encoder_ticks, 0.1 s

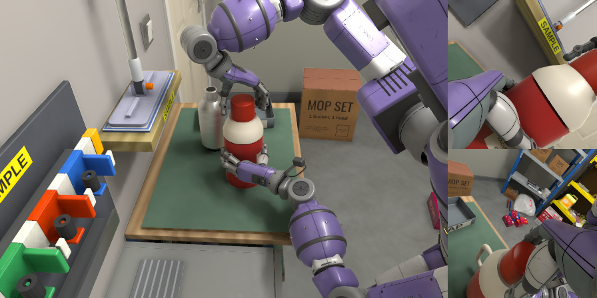R joints -8 144 26 84 -45 111 0, 433 -345 1088, 0 0 -100, -95 -30 0, 83, tips 15 -2 124, 21 96 125, 4 96 125, -13 96 121. L joints 66 -7 -80 89 -42 -39 164, 429 -338 952, 11 -99 0, -99 -11 0, 96, tips 14 11 123, 21 -108 123, 4 -107 125, -12 -107 122. Torso joints 391. Base. Camera 494 434 1575, -1 -78 -63, -100 5 -5
1955,3685,2343,3005,1532,3309,2050,83,15,-2,124,21,96,125,4,96,125,-13,96,121,2796,1974,1141,3057,1572,1602,3911,96,14,11,123,21,-108,123,4,-107,125,-12,-107,122,391,0,0,2048

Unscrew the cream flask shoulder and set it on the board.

1946,3664,2310,2935,1665,3309,2258,83,15,-2,124,21,96,125,4,96,125,-13,96,122,2798,1974,1141,3060,1574,1600,3908,89,11,-24,125,20,-82,128,5,-88,127,-11,-93,125,390,0,0,2048
